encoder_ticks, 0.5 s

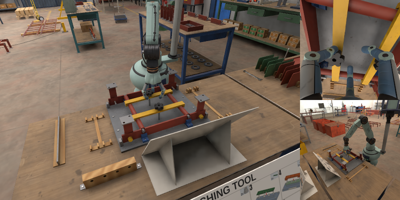R joints 23 15 119 5 40 -7, 365 -156 113, 0 0 -100, 95 -32 0, 68, tips 0 -42 147, 36 21 147, -36 22 146. Torso joints 279. Base. Camera 1143 -460 676, -76 28 -58, 37 93 -4
2306,2215,3403,2100,2498,1964,68,0,-42,147,36,21,147,-36,22,146,279,0,0,2048

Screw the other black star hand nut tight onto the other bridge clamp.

2308,2223,3386,2100,2507,1952,53,0,-36,146,36,21,147,-36,21,146,279,0,0,2048
